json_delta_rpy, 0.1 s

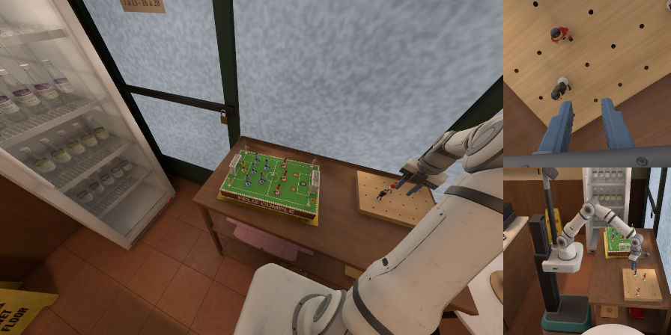R 594 -226 138, 0 1 -100, -49 -87 0, 29. Base. Camera -2 181 679, 64 26 -72, 38 -92 0

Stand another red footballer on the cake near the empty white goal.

{"arm": {"position": {"x": 3.6, "y": -25.6, "z": -2.5}, "rotation": {"roll": 0.1, "pitch": -0.3, "yaw": -9.9}}}
